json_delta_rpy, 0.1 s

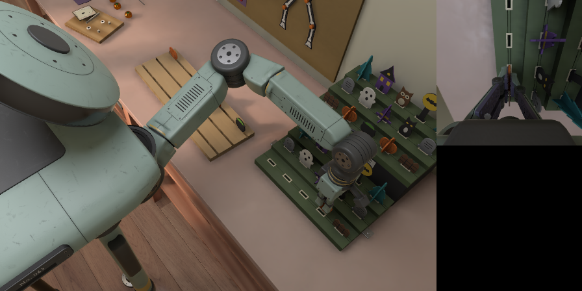R 585 -326 878, 0 1 -100, 100 -6 0, 2. Base. Camera 73 -475 1800, 37 42 -83, 75 -66 1

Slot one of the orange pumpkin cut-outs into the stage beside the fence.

{"arm": {"position": {"x": -0.5, "y": 0.2, "z": -0.1}, "rotation": {"roll": -0.2, "pitch": 0.0, "yaw": 0.5}, "grip": 0.00}}
